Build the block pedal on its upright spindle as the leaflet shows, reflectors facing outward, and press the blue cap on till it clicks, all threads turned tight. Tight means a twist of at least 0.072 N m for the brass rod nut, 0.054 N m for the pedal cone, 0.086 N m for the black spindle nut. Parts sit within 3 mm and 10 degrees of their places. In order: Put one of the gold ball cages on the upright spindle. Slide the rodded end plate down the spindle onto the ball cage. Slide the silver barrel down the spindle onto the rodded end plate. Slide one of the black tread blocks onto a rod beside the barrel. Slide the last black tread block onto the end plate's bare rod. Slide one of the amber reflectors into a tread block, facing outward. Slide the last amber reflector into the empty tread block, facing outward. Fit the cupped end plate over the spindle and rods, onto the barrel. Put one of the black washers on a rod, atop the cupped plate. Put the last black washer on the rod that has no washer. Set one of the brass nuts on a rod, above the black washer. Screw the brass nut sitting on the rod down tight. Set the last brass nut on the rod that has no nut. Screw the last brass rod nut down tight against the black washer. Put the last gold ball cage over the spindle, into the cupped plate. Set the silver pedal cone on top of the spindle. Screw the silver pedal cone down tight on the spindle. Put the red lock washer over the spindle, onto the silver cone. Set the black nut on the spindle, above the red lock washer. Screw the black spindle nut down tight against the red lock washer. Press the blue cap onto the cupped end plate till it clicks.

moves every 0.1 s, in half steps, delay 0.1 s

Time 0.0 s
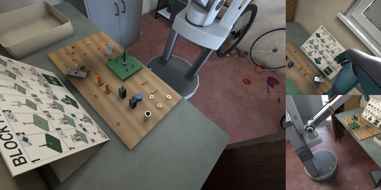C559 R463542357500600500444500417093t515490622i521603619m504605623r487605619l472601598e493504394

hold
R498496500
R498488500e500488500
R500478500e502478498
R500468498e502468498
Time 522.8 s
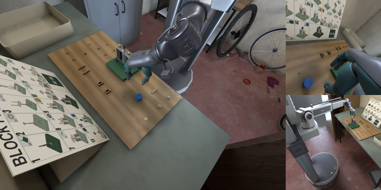C559 R503607325500600500404500527044t515518622i524578623m506575623r492531578l482532570e538554343

R510546469500496500500t500499500i500499500m500499500
R505536480t501506499i500496500m500497499r500500499l501500500
R503520492t500502500i500499500m501500500r499500500
R500510498t500502500m500501500l500500501
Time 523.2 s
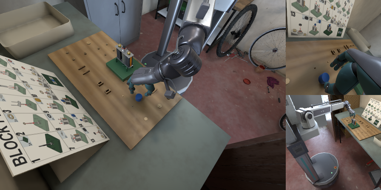C559 R505616319499600500403499526039t515519622i524574623m506574623r492531578l482532570e540561338

Rl500500501
Ri500501500
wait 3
R498498502
hold
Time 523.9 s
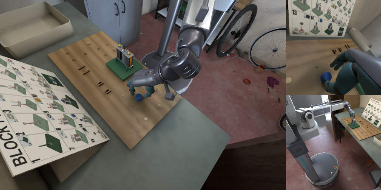C559 R505616319500600500403500526040t515520622i524575623m506575623r491531578l481532571e540561339

hold
hold
R498508500
R498516502
R498522502
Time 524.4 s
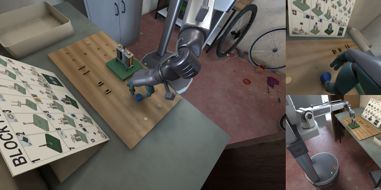C559 R505617319500600500403500526040t515520622i524575623m506575623r491531578l481532571e540562339

R498524502498498498500
R498524500
R498522502
R498516500
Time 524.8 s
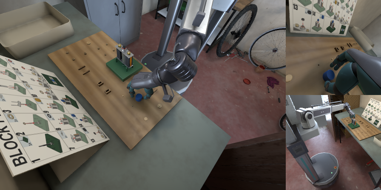C559 R505622319501600500403501525040t515520622i524575623m506575623r491531578l481532571e540566339

R498512500
hold
hold
Rt500502500i500497500m500498500
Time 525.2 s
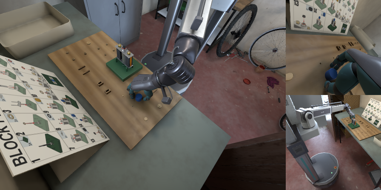C559 R505624319500600499403501525040t515520622i524575623m506575623r491531578l481532571e540568339

Rt500506500i500494500m500495500
hold
Rt500505500i500494500m500495500
Rt500504500i500494500m500495500
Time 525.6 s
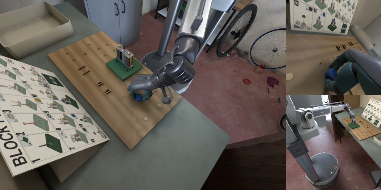C559 R505624319500600499403501525029t515525622i524569623m506570623r491531578l481532571e540568339

Rt500504500i500494500m500495500
Rt500505500i500493499m500495500
Rt500502499i500497499m500499499
Rt501509497i499495499m500497498r501500498l501500499
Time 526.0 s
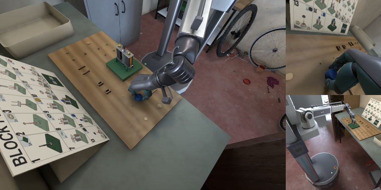C559 R505624319500600499403501525025t515526623i524564623m506566623r491531578l481532571e540568339

Rt502517494i499493498m500494497r501499496l502499496
Rt502520493i498490498m500491497
Rr500499496l502499496
Rr500499496l502499496
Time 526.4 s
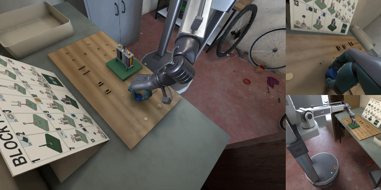C559 R505624319500600499403501525022t515528621i524565623m506567623r492530575l483531566e540568339

Rr500499496
Rr500499496l501499496
Rr500499496l501500496
R498494502
R498486502t502517495r500499496l500500498
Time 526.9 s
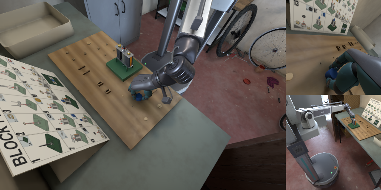C559 R505624319500600499403501525022t515528621i524565623m506567623r492529570l484530561e540567339

R498476504500498500500r500499496l500500498
R496470506500496500500
R493464514500494500500r500500496l500501499
R491460519500492500500
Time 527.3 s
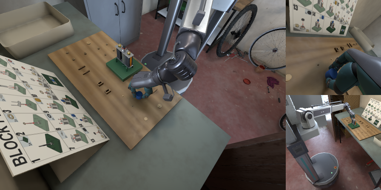C559 R505619320500600500403501523022t515528622i524564623m506566623r492528567l484530558e539562342

R486454527500490500500
R484448533500488500500
R481444539500484500500
R479440543500480500500
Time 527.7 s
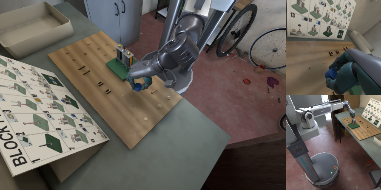C559 R502608326500600499401501515022t515528622i524564623m506566623r492528565l483531557e537553351

R476440555502478500500
R470440566500476500500
R465450578500474500500
R460456588500472502500
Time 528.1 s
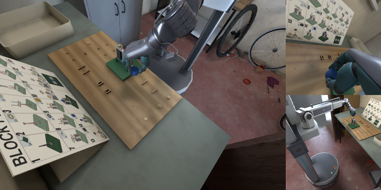C559 R497596338501600499400501498022t515528622i524564623m506566623r492528565l483531557e533542369

R460462590500474502500
R462466590500476500500
R465476580500480500500
R470484566500486500500
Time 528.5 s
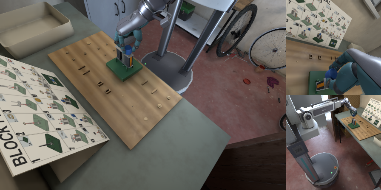C559 R489588357501600500402500479022t515528622i524564623m506566623r492528565l483531557e527536390

R479498545500492500500
R486508529502494500500
R493510514
R496504504
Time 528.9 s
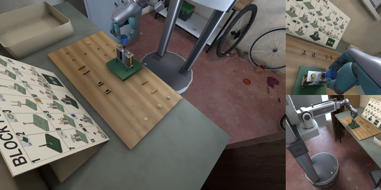C559 R486588366501600500404501472022t515528622i524564623m506566623r492528565l483531557e525536398

hold
hold
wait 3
R498502498
hold
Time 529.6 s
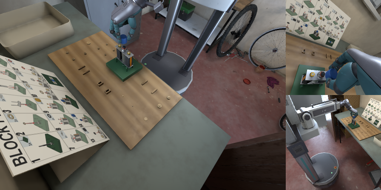C559 R485588366500600500404500472022t515528622i524564623m506566623r492528565l483531557e525536398

hold
hold
R501502492498500500500
R503506486496500500500
R503510484
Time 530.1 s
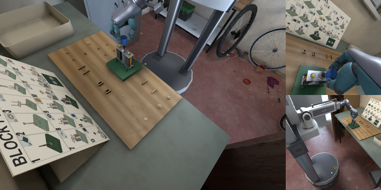C559 R486589365500600499404500472022t515528622i524564623m506566623r492528565l483531557e525537397

R503510486498500502500
R501510490
R498512496498500500500
R498512500
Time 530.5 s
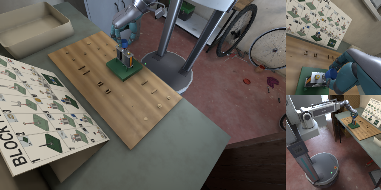C559 R486591363500600498404499473022t515528622i524564623m506566623r492528565l483531557e526539396

R498512500
R498516500
R498520500
R498518500
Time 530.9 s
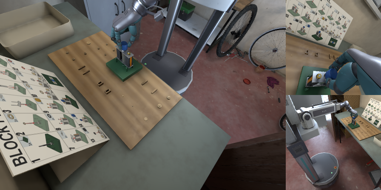C559 R486594363500600497404499473022t515528622i524564623m506566623r492528565l483531557e526542396

R498512500
R498508500
hold
R498506498
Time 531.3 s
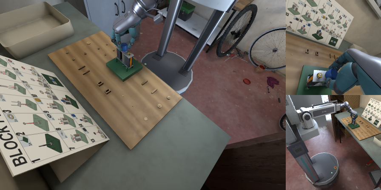C559 R486595363500600497404499472022t515528622i524564623m506566623r492528565l483531557e526543396

hold
Rt502520493i499488497m499489496r499501498l501500500
R498510498t504529487i498483495m499484493
R498514498t504530487i498482495
